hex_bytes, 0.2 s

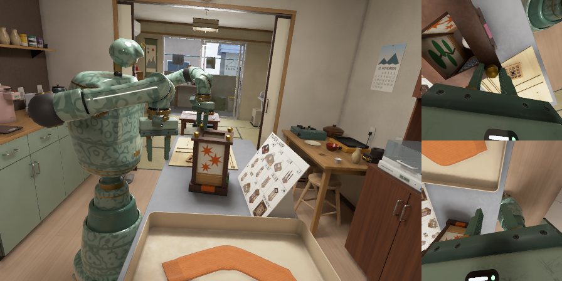R -144 285 702, 0 100 0, -93 0 -38, 40. L -22 286 1142, 0 100 -1, -69 1 72, 33. Base. Camera 1405, 2 30 95, 100 -7 0

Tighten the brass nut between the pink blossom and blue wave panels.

800800800800800800A237FE8058007EF7F3268B21800800800
